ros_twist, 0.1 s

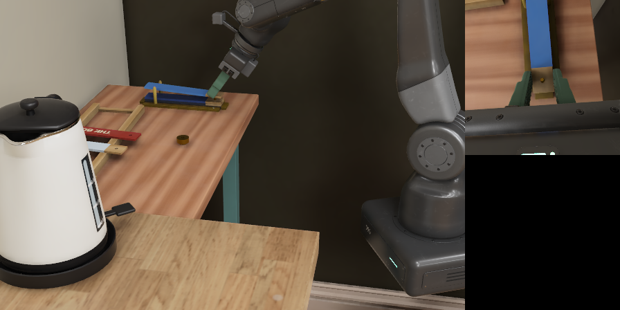R 441 -377 44, 51 -25 -82, -44 -90 0, 30. Camera 743 1129 620, -20 -88 -44, -97 23 -2

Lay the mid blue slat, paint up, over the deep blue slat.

twist: {linear: {x: 0.015, y: -0.002, z: -0.027}, angular: {x: 0.10, y: 0.20, z: 0.01}}
gripper: {position: 0.000}
